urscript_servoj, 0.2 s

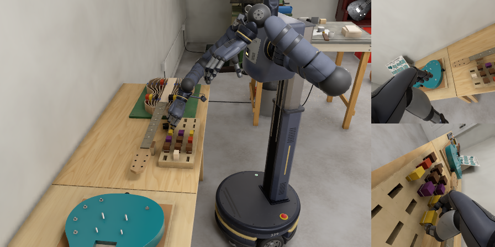R joints 38 24 -65 100 26 -55 -10, 520 1 56, 39 -14 -91, 35 94 0, 14, tips 15 27 124, 16 68 125, 6 44 70, -10 41 62, -21 40 56. L joints 97 88 -55 123 92 -94 34, 399 382 463, 0 0 -100, -100 0 0, 96, tips 15 12 123, 21 -106 124, 4 -106 125, -13 -107 122, -28 -104 102. Torso joints 792. Base. Camera 739 1315 877, -18 -84 -52, -97 23 -3
servoj([0.6598, 0.4211, -1.1346, 1.7427, 0.4496, -0.9613, -0.1823]) # right
rq_move(217) # right
set_thumb([0.015, 0.027, 0.124]) # right
set_index([0.016, 0.068, 0.125]) # right
set_middle([0.006, 0.044, 0.070]) # right
set_ring([-0.010, 0.041, 0.062]) # right
set_little([-0.021, 0.040, 0.056]) # right
servoj([1.6916, 1.5380, -0.9680, 2.1386, 1.6012, -1.6458, 0.5952]) # left
rq_move(0) # left
set_thumb([0.015, 0.012, 0.123]) # left
set_index([0.021, -0.106, 0.124]) # left
set_middle([0.004, -0.106, 0.125]) # left
set_ring([-0.013, -0.107, 0.122]) # left
set_little([-0.028, -0.104, 0.102]) # left
set_torso([0.792])
set_base([0.000, 0.000, 0.0000])

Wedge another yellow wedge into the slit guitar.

servoj([0.6703, 0.4233, -1.1298, 1.7595, 0.4595, -0.9814, -0.1803]) # right
rq_move(255) # right
set_thumb([0.016, 0.041, 0.120]) # right
set_index([0.017, 0.054, 0.121]) # right
set_middle([0.006, 0.044, 0.067]) # right
set_ring([-0.010, 0.041, 0.059]) # right
set_little([-0.020, 0.040, 0.055]) # right
